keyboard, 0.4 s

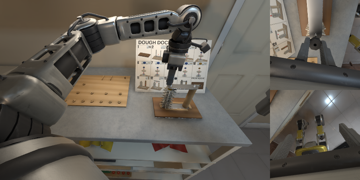R 260 125 73, 0 100 0, 82 0 -57, 110. L 144 238 350, 0 100 0, -29 0 -96, 25. Base. Head 35 40. Camera 414, 0 64 77, 100 0 0

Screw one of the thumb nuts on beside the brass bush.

L> d8 f12 s2 x8
